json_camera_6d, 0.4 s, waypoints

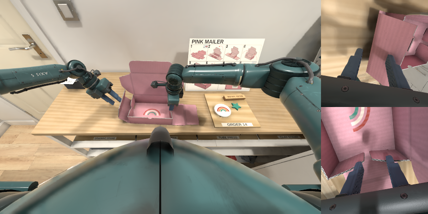R 55 -14 609, 0 50 87, 1 -87 50, 42. L -228 -31 593, 50 55 67, 87 -26 -43, 43. Base. Head 0 53. Camera 1371, 0 -61 -79
{"right": {"position": [0.055, -0.014, 0.609], "rotation": [-1.000, -0.007, -0.001, 0.006, -0.867, 0.498], "gripper": 0.042}, "left": {"position": [-0.228, -0.031, 0.593], "rotation": [0.060, -0.797, 0.601, 0.865, -0.258, -0.430], "gripper": 0.043}, "base": [0.000, 0.000, 0.000], "head": [-0.002, 0.921]}

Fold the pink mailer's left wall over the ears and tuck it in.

{"right": {"position": [0.058, -0.005, 0.619], "rotation": [-1.000, -0.002, 0.010, 0.007, -0.857, 0.516], "gripper": 0.044}, "left": {"position": [-0.170, -0.016, 0.609], "rotation": [0.057, -0.797, 0.601, 0.794, -0.329, -0.511], "gripper": 0.054}, "base": [0.000, 0.000, 0.000], "head": [-0.003, 0.920]}
